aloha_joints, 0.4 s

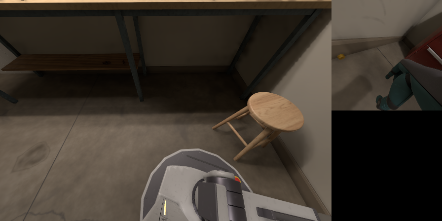R joints 81 71 80 -38 -59 79, 55 -601 143, 1 1 -100, -80 -60 -1, 29, tips 15 13 122, 15 78 123, 6 37 87, -8 31 79, -19 32 71. Torso joints 24. Base. Camera 21 194 993, 54 20 -82, 34 -94 0
[1.411, 1.246, 0.080, -0.661, -1.029, 1.380, 0.31, 0.015, 0.013, 0.122, 0.015, 0.078, 0.123, 0.006, 0.037, 0.087, -0.008, 0.031, 0.079, -0.019, 0.032, 0.071, 0.024, 0.000, 0.000, 0.000]

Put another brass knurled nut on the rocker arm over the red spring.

[1.449, 1.144, 0.102, -0.683, -0.836, 1.289, 0.27, 0.015, 0.018, 0.122, 0.014, 0.078, 0.123, 0.006, 0.037, 0.087, -0.009, 0.032, 0.077, -0.018, 0.032, 0.071, 0.024, 0.000, 0.000, 0.000]
